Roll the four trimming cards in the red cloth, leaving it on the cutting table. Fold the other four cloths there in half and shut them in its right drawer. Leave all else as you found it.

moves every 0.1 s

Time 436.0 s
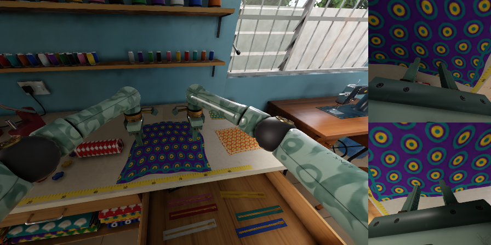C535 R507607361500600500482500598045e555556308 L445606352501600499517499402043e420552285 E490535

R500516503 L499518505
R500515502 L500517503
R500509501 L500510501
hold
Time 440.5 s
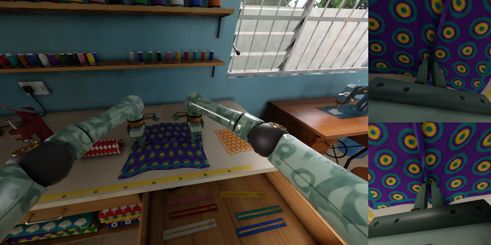C535 R506615363500600500482500598010e553560308 L445614354500600500517500402007e424556285 E490535

hold
R500503500500500500497 L500503500500500500497
hold
R501503500500500500495
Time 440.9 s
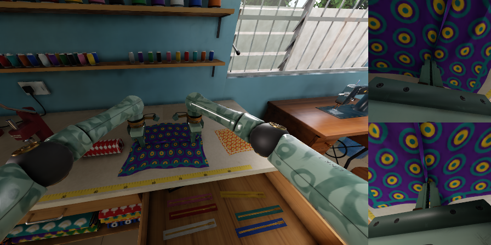C535 R506615363500600500482500598005e553560308 L445614354500600500518500402002e424556285 E490535

hold
hold
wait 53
R501499501 L499499499
R501494501 L499494499
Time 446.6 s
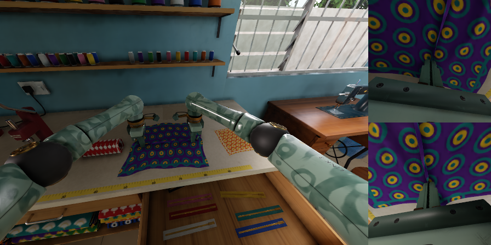C535 R506614363500600500482500598002e553559307 L445614354500600500518500402002e423556285 E490535

R501489500 L500490498
R501486499 L500486497
R501485499 L499484497
R501483498 L500483497
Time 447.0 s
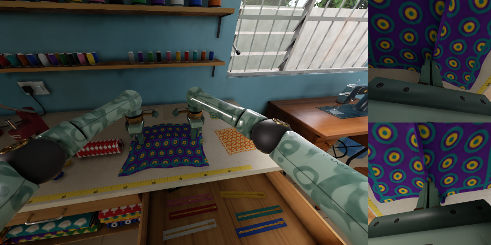C535 R507609363500600500482500598002e554557308 L445609353500600500518500402002e421554285 E490535

R501481498 L500481496
R501479497 L500478496
R501478497 L500478496
R501478497 L500479496
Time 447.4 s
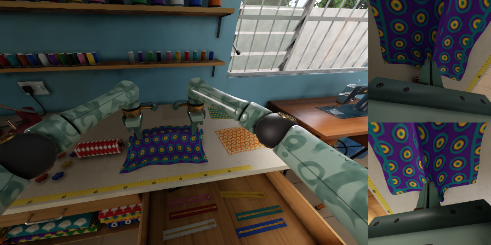C535 R507599362500600500482500598002e555553308 L445599352500600500518500402002e419550284 E490535

R501479497 L500479495
R501478496 L500479495
R501479495 L500479494
R502479494 L500479493
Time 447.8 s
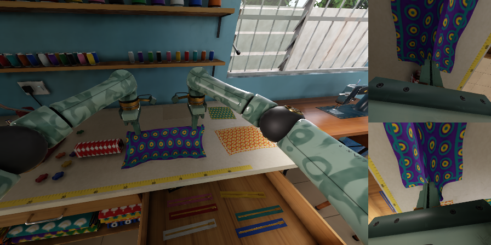C535 R507590360499600500482500598002e557548309 L445590350500600500518500402002e416545284 E490535

R502479493 L501480492
R502479492 L501480490
R502480491 L501480490
R502480491 L501480490
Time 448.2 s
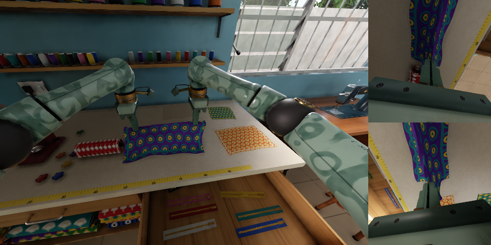C535 R508581357500600500482500598002e559543308 L446581346500600500518500402002e413541283 E490535

R502480491 L502480490
R502480491 L501480490
R501480491 L501480490
R502479491 L501480489
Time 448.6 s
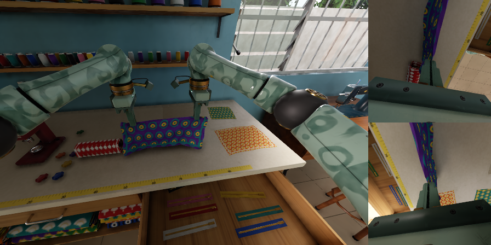C535 R508573353500600500482500598002e562537308 L446572342500600500518500402002e411535281 E490535

R502479490 L501480489
R502481491 L501482490
R501489494 L501489494
hold
